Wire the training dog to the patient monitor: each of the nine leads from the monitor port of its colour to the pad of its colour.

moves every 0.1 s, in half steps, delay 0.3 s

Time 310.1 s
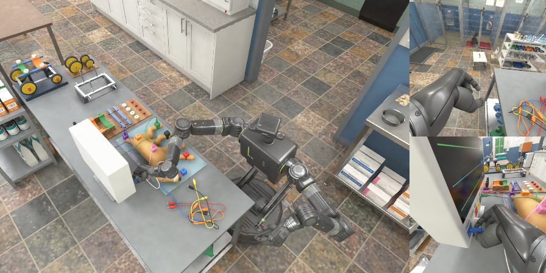C550 R421828445440571463440491580000t508539622i516559625m507545562r489543556l478542551e480804519 L571800366440574530546501589009t515470624i515436625m506457574r490460566l478461560e671815379

R489502485
R489506487
R489508487
R491512489
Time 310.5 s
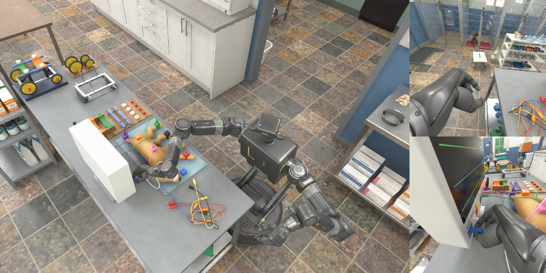C550 R421828445440571463440491580000t507539621i516559625m507545562r489543556l478542551e480804518 L571800366440574530546501589009t515470624i515436625m506457574r490460566l478461560e671815379

R491514487
R493512486
R495510484
R493508486
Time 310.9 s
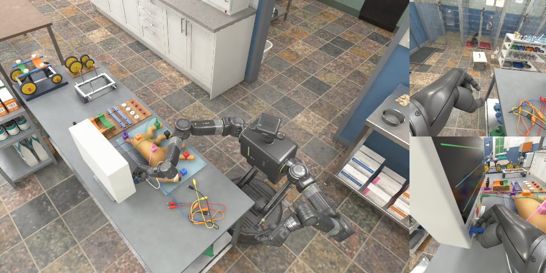C550 R420828445440571463440491580000t506540621i516559625m507545562r489543556l478542551e480804518 L571800366440574530546501589009t515470624i515436625m506457574r490460566l478461560e671815379

R493506486
hold
hold
R498502496500498500500t511519493i504475489m500500501r500500501l500500501
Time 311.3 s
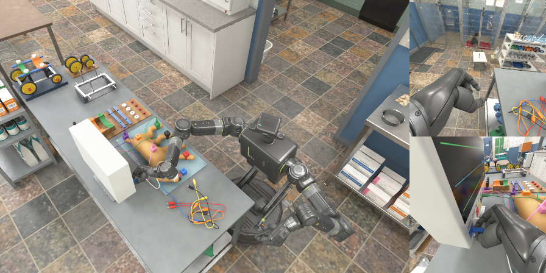C550 R420828445440571463440491580000t506540621i516559625m507545562r489543556l478542551e480805518 L571800366440574530546501589009t515470624i515436625m506457574r490460566l478461560e671815379

R502498504498500500500t510508498i502486495m500500504r501498503l501498502
R502498504t509495502i499500499m500499508r500498505l501499504
R502498502t508491503i499505500r500498508l501498504
R504498506502494498500t507491502i499506500l500499503
R509500511502488498500i499505500m499500502r500500504
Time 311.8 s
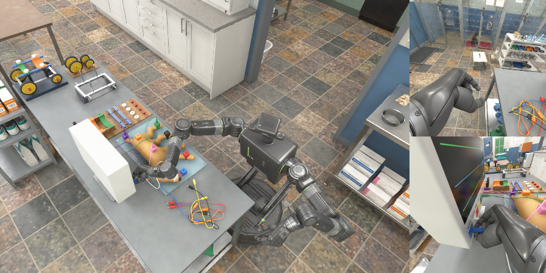C550 R420828445440571463440491580000t507539622i516559625m507545564r490542557l478541552e480804519 L570800365441574530546500589009t515470624i515436625m506457574r490460566l478461560e671815379

R509500517502486498500t500498500i499502500m499500502l500500502
R509502515502486498500m500500502r500500501
R507500510t499501500i500499500m500500502
R502500506502496498500m500500502l501500502
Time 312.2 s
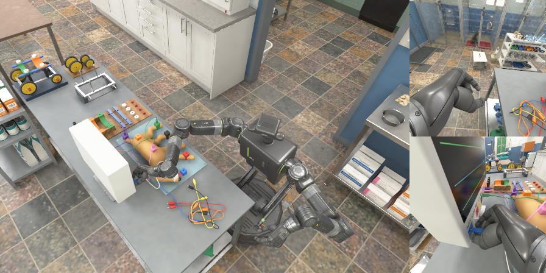C550 R421828445442571461437491578011t516529624i515565625m507544571r490540565l478539556e479804521 L570800365441574530546500589009t515470624i515436625m506457574r490460566l478461560e672815379

hold
R500498502
hold
hold
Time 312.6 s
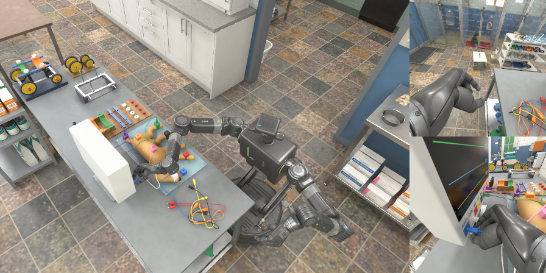C550 R422829447445573458433491573010t515529624i515565625m506544573r490540566l478539558e479804526 L570800365441574530546500589009t515470624i515436625m506457574r490460566l478461560e672815379

hold
hold
R500500500
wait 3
R498498502t500503500i500498500
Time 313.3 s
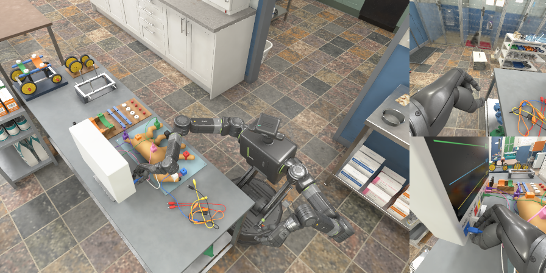C550 R422829447446573458432491573010t515529624i515564625m506544574r490540566l479539559e479804525 L570800365441574530546500589009t515470624i515436625m506457574r490460566l478461560e672815379

R496500504t500505500i500496500
Rt500505500
Rt500505500i501496500
Rt500499500i501496500
Ri500496500
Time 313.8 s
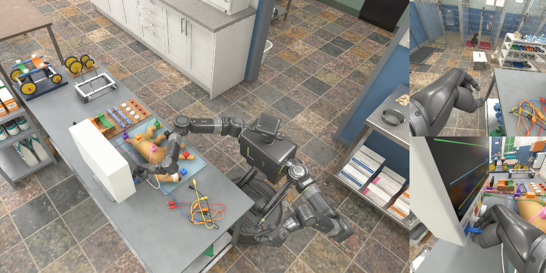C550 R422829447446573458432491573007t515532624i515563625m506544574r490540566l479539559e479804525 L570800365441574530546500589009t515470624i515436625m506457574r490460566l478461560e672815379

R500498502t500506498i500496499
Rt501514496i501493497m500500497r500500498l500500498
Rt502518494i502489495r500500497
Rt502515495i502488495m500500497r500500497l501500497
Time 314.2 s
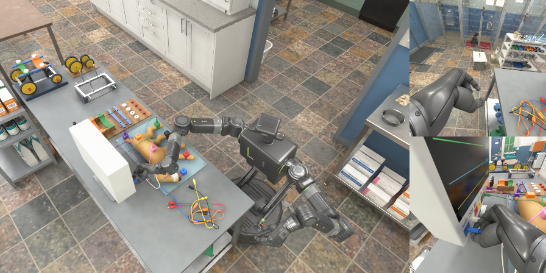C550 R422829447446573459432491573004t515532625i516559626m506544574r490540566l479539559e479805525 L570800365441574530546500589009t515470624i515436625m506457574r490460566l478461560e672815379

Rm500500497r500500497
Rm500500497r500500497l501501498
R500498500t503521492i504481492m500500497r500500497l500500498
R500500496t504526489i505475489m500500497r500500497l500500498
R497500492i504475488m500500497r500501497l500500498
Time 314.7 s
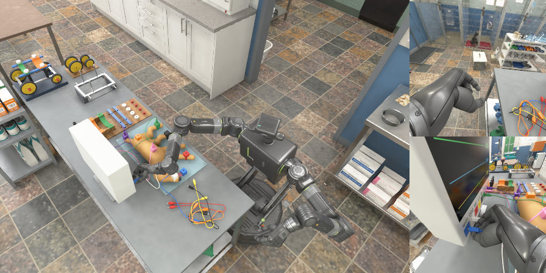C550 R422829447446573459432491573001t515536624i516559625m506544570r490540562l479540556e479805525 L570800365441574531546500589009t515470624i515436625m506457574r490460566l478461560e672815379

R495502488m500500497l500501498
R495502488m500500497r500501498l500501498
R495502486i505474488r500501498
R495502486
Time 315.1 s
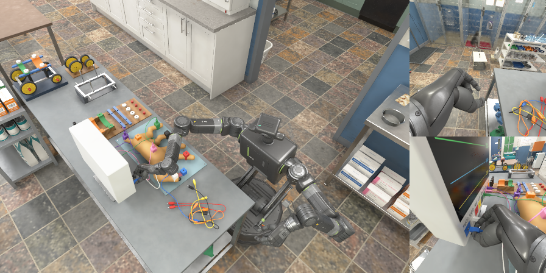C550 R422829447445573459433491574000t514537624i516559625m506544566r490540558l479540553e479805525 L570800365441574530546501589009t515470624i515436625m506457574r490460566l478461560e671815379

R495504484
R495504484t508524489i505474488m500501499r499502499l500501499
R495504486
R493504488
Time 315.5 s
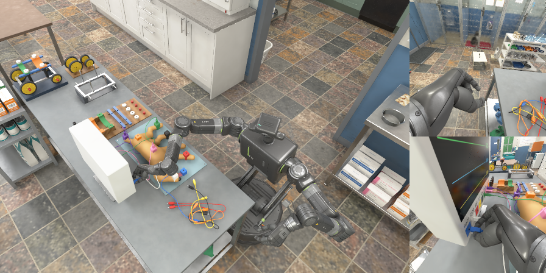C550 R421829446445573459433491574000t512538623i516559625m506544564r490541556l478541551e479805523 L570800366441574530546501589009t515470624i515436625m506457574r490460566l478461560e671815379

R491502491
R493500488t506524490
R495498488
hold
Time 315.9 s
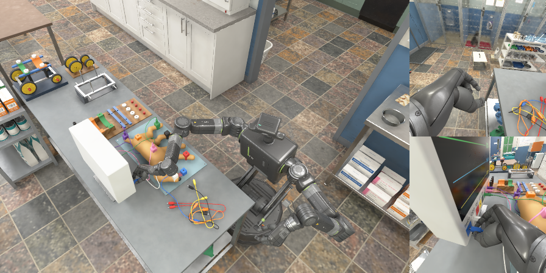C550 R421830446445573459433491574000t512539623i516560625m506545563r490543556l478542551e479805523 L571800366440574530546501589009t515470624i515436625m506457574r490460566l478461560e671815379

R497502488
hold
hold
R499502490
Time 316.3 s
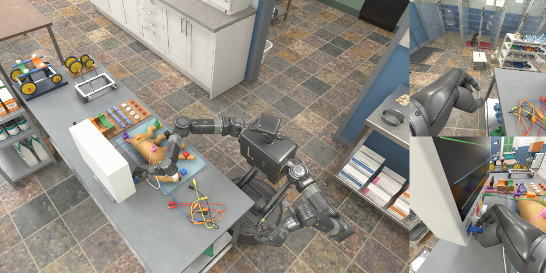C550 R421829446445573459433491574000t510539623i516560625m506545563r490543556l478542551e479805522 L570800365441574530546501589009t515470624i515436625m506457574r490460566l478461560e671815379

R501502490
R499502488
R495502484
R493500482
R493498482t509523490
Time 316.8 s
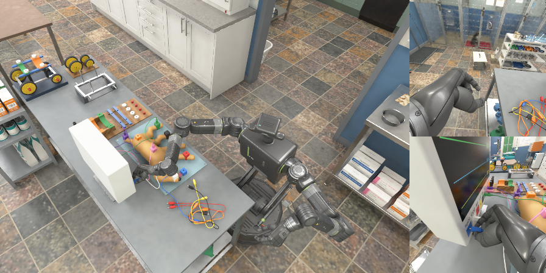C550 R421829446445573459433491574000t510539623i516560625m506545563r490543556l478542551e479805523 L570800365441574530546501589009t515470624i515436625m506457574r490460566l478461560e671815379

R493498482
R491498483
R491502485
R491506485
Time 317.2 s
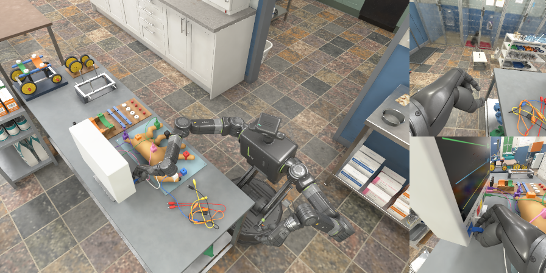C550 R421829445445573460434491574000t509540622i516560625m506545563r490543556l478542551e479805522 L570800366440574530546501589009t515470624i515436625m506457574r490460566l478461560e671815379

R493508486
R493510484
R495510484
R495506484
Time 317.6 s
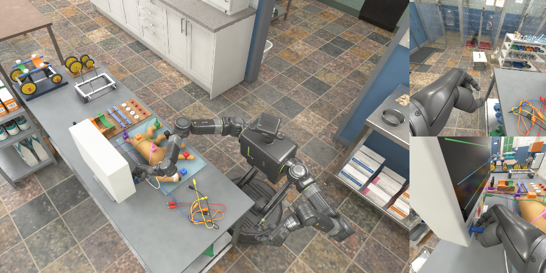C550 R420829445445573460433491574000t508540622i516560625m506545563r490543556l478542551e480804521 L571800366440574530546501589009t515470624i515436625m506457574r490460566l478461560e671815379

hold
R495504486
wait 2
R497502486
R499502484
hold
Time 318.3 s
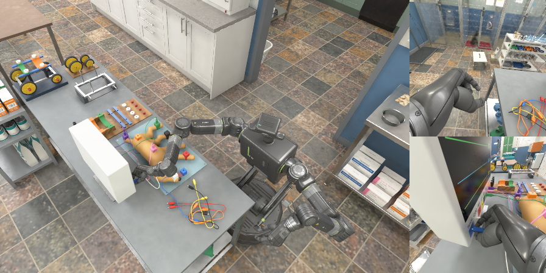C550 R420829444445573460433491574000t508540622i516560625m506545563r490543556l478542551e480805521 L571800366440574530546501589009t515470624i515436625m506457574r490460566l478461560e671815379

R497502482
R495502480
R495500478
R493500478
R493498480
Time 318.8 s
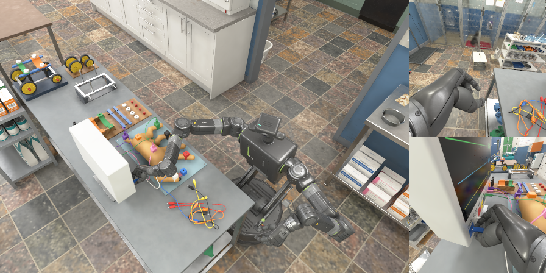C550 R420829444445573460434491574000t508540622i516560625m506545563r490543556l478542551e480804521 L570800366441574530546501589009t515470624i515436625m506457574r490460566l478461560e671815379

R493502482498496502500t510523490
R493504482
R493508482
R493510480
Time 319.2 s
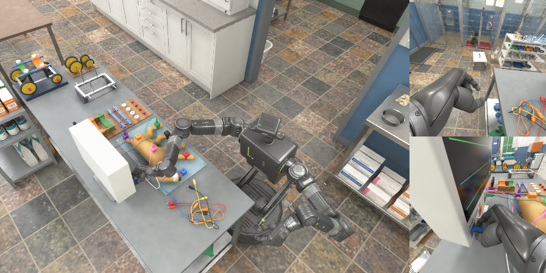C550 R419829444445573460434491574000t508540622i516560625m506545563r490543556l478542551e480804520 L570800366440574530546501589009t515470624i515436625m506457574r490460566l478461560e671815379

hold
R495508478
R493506480
R493504480
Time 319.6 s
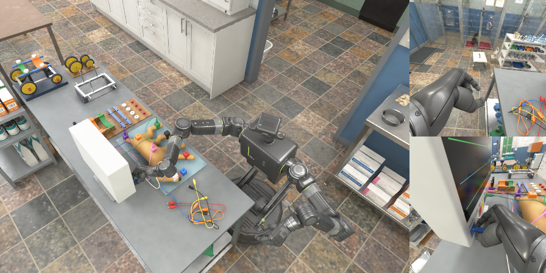C550 R419829444444573460434491575000t508540622i516560625m506545563r490543556l478542551e480805519 L571800366440574530546501589009t515470624i515436625m506457574r490460566l478461560e671815379

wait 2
R497502492498498500500t505512496i502486495
R500498502498500500500t500499500i500499500
R500498504500500500500i500501500
R504500504t501499500i500501500
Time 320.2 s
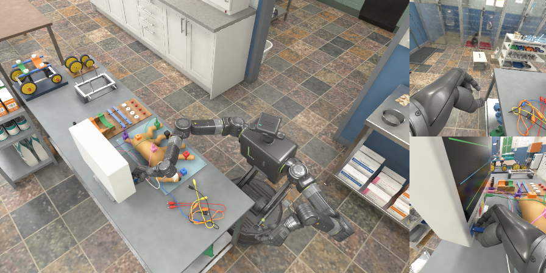C550 R420829444444573460434491575000t508540622i515561625m506545563r490543556l478542551e480805519 L571800366440574530546501589009t515470624i515436625m506457574r490460566l478461560e671815379

R513500513t501499500i500502500
R522502527498496500500t500497500i500502500
R526502534
R526502532498496500500t501496500m500500502r500499501l500499501
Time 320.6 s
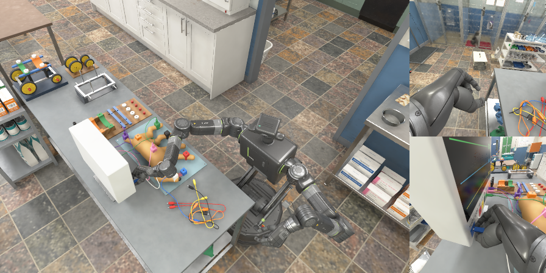C550 R420829444444573460434491575002t508538622i515564626m506545563r490543556l478542551e479804520 L570800365441574530546500589009t515470624i515436625m506457574r490460566l478461560e671815379

R517500521t503496501i500499500r500499502
Rt505496502m500497505r500498506l501498505
Rt505497502m500499504r500499505l501499503
Rt504498501m500499507l501498504
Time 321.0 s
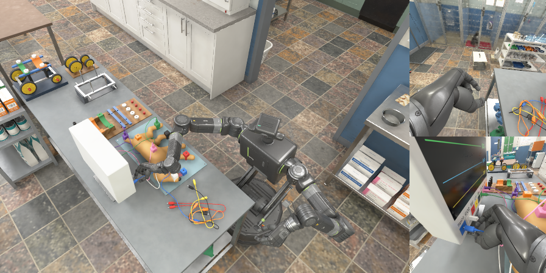C550 R425830450445572458433491573006t508534622i515565626m507545564r490542556l478541551e479805527 L570800365440574530546500589009t515470624i515436625m506457574r490460566l478461560e672815379

Rr500500502l501498503
Rm500500505r500500502
Rt501499500r500500502l500500502
Rt501505500i501494500r500500503l500501502
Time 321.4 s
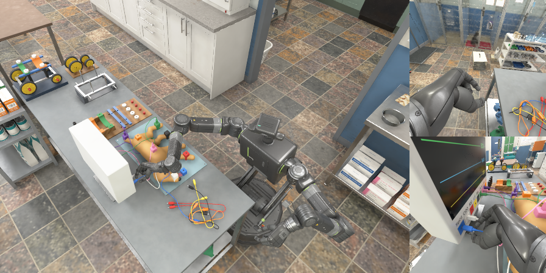C550 R425830450445572458432491573009t514530624i515565626m507543570r490541562l479539556e478805529 L570800365441574531546500589009t515470624i515436625m506457574r490460566l478461560e672815379

R500500502502500500500i500494500l500501502
Ri500494500
R502498504t500504500i501494500
R500498502t500504500i501494500
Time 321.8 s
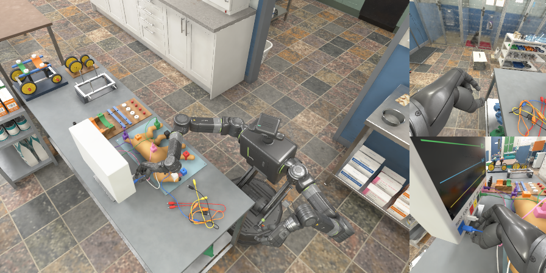C550 R425830450445573458433491573005t515532624i516561626m507543574r490541565l478539559e478805529 L570800365441574530546500589009t515470624i515436625m506457574r490460566l478461560e672815379

R498498498t500504500i501493499
R494500494496500496500t500504500i500499499
R492500495487500489500t501509497i502489496r500500499l501500499
R492500495t503518493i504479492m500500497r500500497l501500497
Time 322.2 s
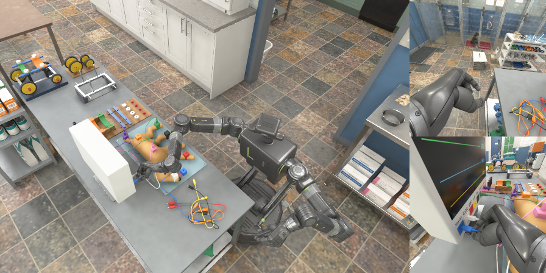C550 R425830450445573459433491573000t515537624i516555626m507543574r490541566l478539560e479805529 L570800365441574530546500589009t515470624i515436625m506457574r490460566l478461560e672815379

R491500491502498504500t504527488i506470486
R495500486515498515500t504527487i506470485m500500497r500500497l501500497
R497500484521498519500i506470485m500500497r500500497
R497498484m500500497l500500498
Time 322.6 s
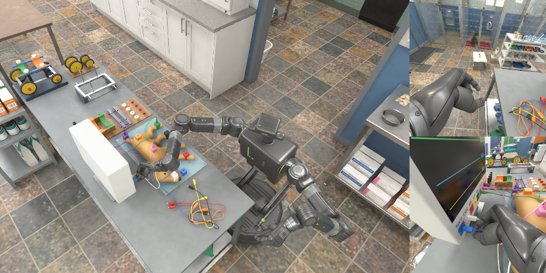C550 R424830450448573456433497574000t514539624i516554626m507543572r490541564l479539558e479805529 L570800366441574530546501589009t515470624i515436625m506457574r490460566l478461560e671815379

R493498486496498498500m500500497r500500497l500500498
R493498486485498491500m500500497l500501498
hold
Rm500500497r500501498l500501498
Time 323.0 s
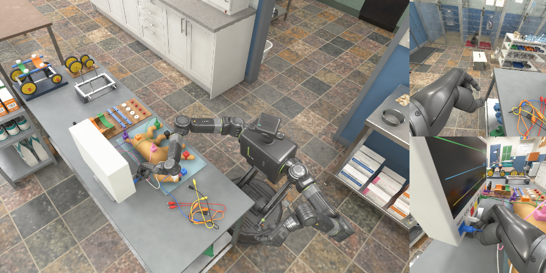C550 R424830450442573464434484573000t512542623i517551625m507543568r490540561l479539555e479805526 L570800366441574530546501589009t515470624i515436625m506457574r490460566l478461560e671815379

R493498484
hold
Rm500501499r500501498l500501499
hold
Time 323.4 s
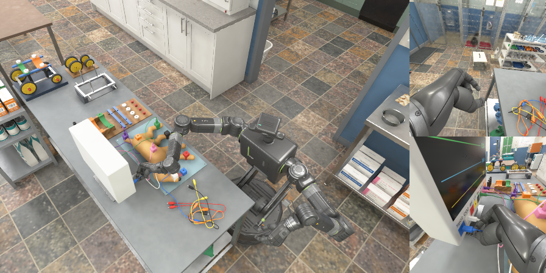C550 R424830450445573460434490574000t512541623i517551625m507543565r490541558l479540552e479805526 L570800366440574530546501589009t515470624i515436625m506457574r490460566l478461560e671815379

R493498486
R496498494
R500498502
R502498504
R504498504
hold
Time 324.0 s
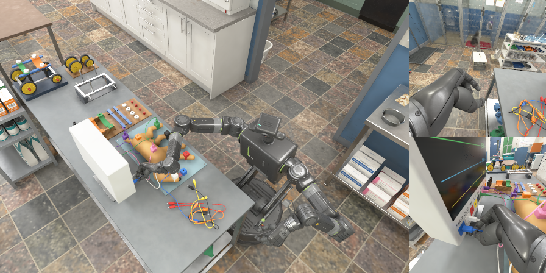C550 R424830450445573460433490574000t513541623i517551625m507544563r490542556l478541551e479805527 L570800365440574530546501589009t515470624i515436625m506457574r490460566l478461560e671815379

hold
Rm500501499r499501500
hold
Rt505522491i505476488m500500501
R502498504t504509496i502490495m500499505r500499502l500499501
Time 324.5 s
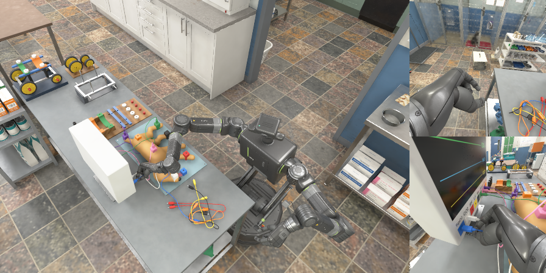C550 R424830450445573459433491573000t513541623i517551625m507545563r490542556l478541551e478805528 L570800365441574530546500589009t515470624i515436625m506457574r490460566l478461560e672815379

Rt502494500i499507499m500498510r501498507l501498506
Rt502488501i498513500m500500508r501498508l501498507
R500494500500500500500t501487502i498516501m499500506r500499506
R493494492t501492501i499509501r500500504l500500503
R489494487t500498500i500502500
R489492485r500500501
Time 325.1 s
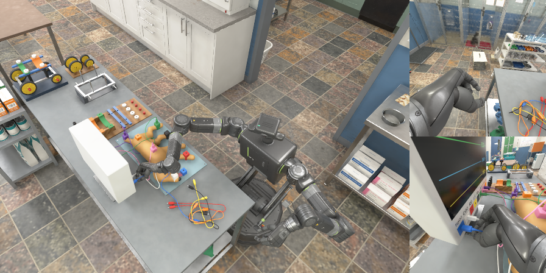C550 R424830450445573459433491573000t515536623i516556624m507544571r490540562l479539556e478805529 L570800365441574530546500589009t515470624i515436625m506457574r490460566l478461560e672815379

R491492489
hold
hold
hold
